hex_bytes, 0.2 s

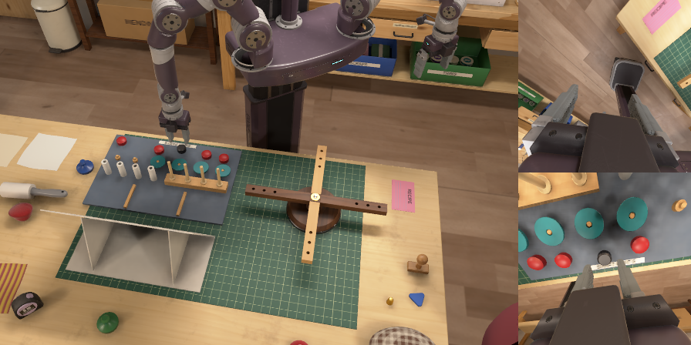R -290 1235 1137, 1 100 0, -98 1 18, 46. L 550 998 1223, 0 100 0, -91 0 -42, 94. Base. Camera 1311, -1 78 62, 100 1 0

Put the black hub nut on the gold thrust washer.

7F17ED8F4800800800827800800800800800800000800800800
